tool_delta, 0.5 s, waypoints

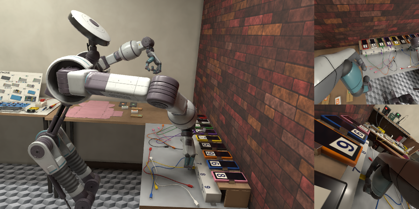R 214 687 1154, 1 100 -4, -10 -3 -99, 0, tips 23 46 133, 28 66 136, 9 54 89. L -29 287 1849, -33 81 -49, -91 -42 -8, 9, tips 24 -37 133, 26 -80 135, 9 -54 93. Base. Camera 707, 2 28 96, 100 -6 0

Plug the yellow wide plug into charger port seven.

R514497501500499500500t502503499i501495497m500500500 L500498500500500500499t500500500i499499500m500500500 B500500500
